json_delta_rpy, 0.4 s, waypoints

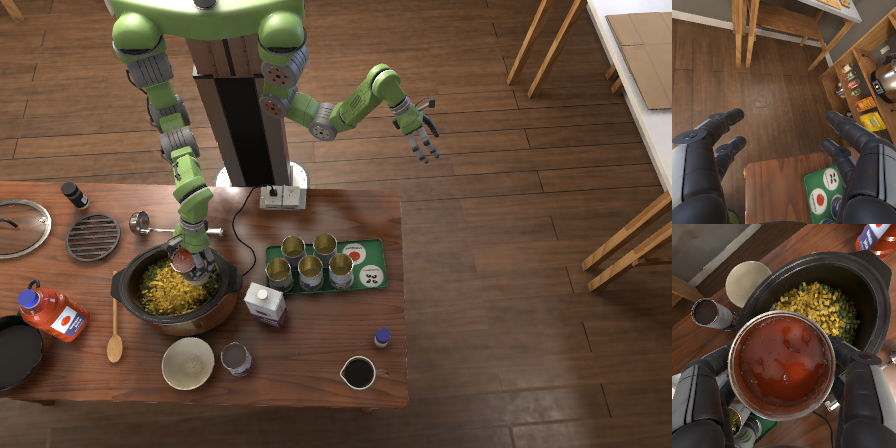R 635 -67 260, 37 -22 -90, -61 -79 -6, 57, tips 19 -38 147, 18 35 147, -18 37 146, -18 -40 146. L 282 626 303, 38 60 -70, 92 -17 35, 91, tips 18 54 146, 18 -53 147, -18 -54 147, -18 54 146. Base. Camera 1158 316 1551, -45 1 -90, 2 100 1

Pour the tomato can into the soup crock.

{"right": {"position": {"x": 18.5, "y": 13.6, "z": 4.1}, "rotation": {"roll": 11.4, "pitch": 4.0, "yaw": -23.5}, "grip": 0.34, "thumb": {"thumb_x": -0.2, "thumb_y": 17.5, "thumb_z": -3.0}, "index": {"index_x": 0.0, "index_y": -25.9, "index_z": -6.1}, "middle": {"middle_x": 0.0, "middle_y": -26.1, "middle_z": -6.0}, "ring": {"ring_x": 0.0, "ring_y": 26.7, "ring_z": -5.1}}, "left": {"position": {"x": -0.3, "y": 0.3, "z": 0.0}, "rotation": {"roll": 0.0, "pitch": 0.1, "yaw": 0.0}, "thumb": {"thumb_x": 0.0, "thumb_y": -0.1, "thumb_z": 0.0}, "middle": {"middle_x": 0.0, "middle_y": -0.1, "middle_z": 0.0}}, "base": {"forward": 0.1, "left": 0.0, "turn_left": 0.0}}
